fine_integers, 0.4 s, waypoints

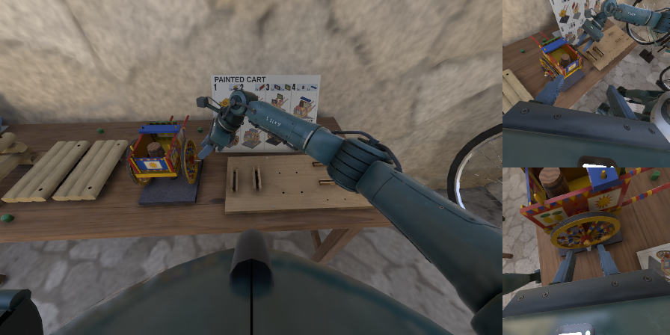R 554 153 136, 0 64 -77, 100 -1 0, 41. L 324 384 373, 49 -59 -64, -77 -64 0, 80. Base. Head 0 48. Camera 108 0 544, 67 0 -74, 0 -100 0
55434,15333,13566,-18251,-18142,-6610,4131,32372,38424,37263,23105,-10902,10852,8000,0,0,0,13,8366

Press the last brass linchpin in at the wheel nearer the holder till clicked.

53112,7321,18284,-19798,-16561,-7405,7981,32367,38413,37255,23114,-10905,10851,8000,-3,6,0,17,8366
